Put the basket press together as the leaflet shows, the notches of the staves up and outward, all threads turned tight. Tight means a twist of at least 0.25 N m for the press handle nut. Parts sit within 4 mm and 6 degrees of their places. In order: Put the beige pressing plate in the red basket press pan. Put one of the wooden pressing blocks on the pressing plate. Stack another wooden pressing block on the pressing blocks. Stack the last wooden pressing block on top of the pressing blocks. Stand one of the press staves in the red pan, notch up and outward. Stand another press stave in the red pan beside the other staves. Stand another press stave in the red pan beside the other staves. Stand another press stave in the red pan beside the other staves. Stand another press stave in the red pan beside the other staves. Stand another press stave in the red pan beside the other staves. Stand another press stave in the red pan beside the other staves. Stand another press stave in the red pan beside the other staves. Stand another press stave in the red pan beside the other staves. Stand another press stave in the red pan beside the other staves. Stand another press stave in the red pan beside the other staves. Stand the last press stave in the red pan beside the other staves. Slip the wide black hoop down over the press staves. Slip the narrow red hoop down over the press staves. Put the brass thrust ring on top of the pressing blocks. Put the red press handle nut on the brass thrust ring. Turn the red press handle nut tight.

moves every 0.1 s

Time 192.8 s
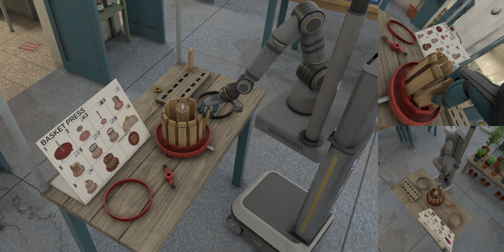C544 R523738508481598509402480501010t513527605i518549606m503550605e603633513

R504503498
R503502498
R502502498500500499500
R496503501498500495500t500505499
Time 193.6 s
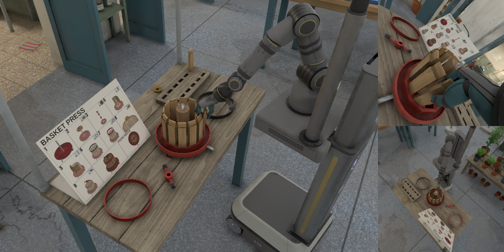C544 R521740508493600504400493502010t513527605i518549606m503550605e599634512

R491509506496500491500
R495507504
R498505502
hold
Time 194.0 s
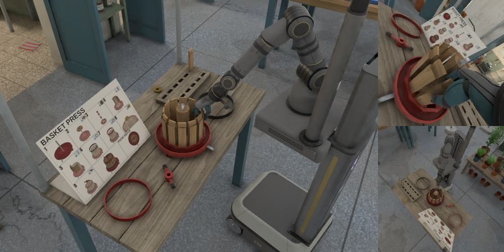C544 R519743509502600501400502502010t513527605i518549606m503550605e595636513

hold
hold
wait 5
R501500502t500503499i500498499
Rt500499500i500499500m500499500
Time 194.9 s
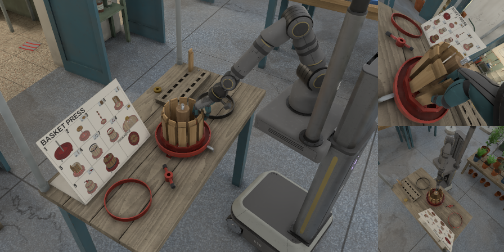C544 R519744510501600501400501502010t513526605i518549606m503550605e595636513

Ri500501500m500501500
R500499501t500499500i500502500m500502500
Rt500498500i500503500m500503500
Rt500497500i500503500m500504500
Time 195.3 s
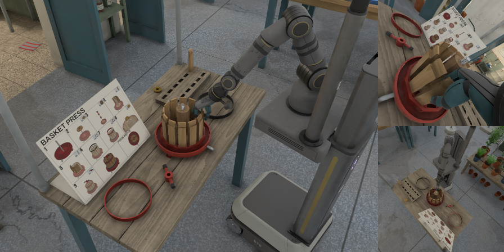C544 R519744510501600501400501502015t513524605i518551606m503552605e595636513

Rt500494500i500509500m500507500
Rt500496500i500507500
hold
hold
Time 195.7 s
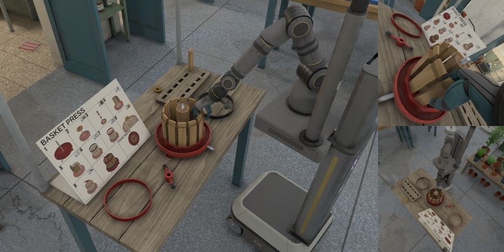C544 R519744510501600501400501502026t513520605i518558606m503558605e595636513

hold
hold
R501492501
R501479501
R501460501499500501500t500499499i499501499m500501500
